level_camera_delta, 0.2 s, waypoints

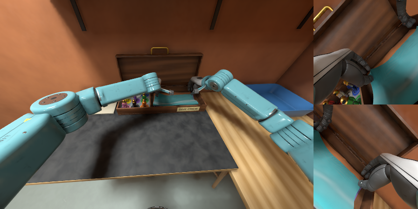R 210 376 523, -5 96 27, -19 -28 94, 17, tips 15 31 124, 21 63 125, 4 62 125. L 4 376 506, 2 96 28, -7 28 -96, 16, tips 15 -31 124, 21 -62 125, 4 -62 125. Base. Head -3 43. Camera 426, 0 68 73, 100 0 0

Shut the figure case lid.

R500490504506500501499t500500500i500501500m500501500 L500490506506500500501t500501500i500499500m500500500 B500500500 E500499
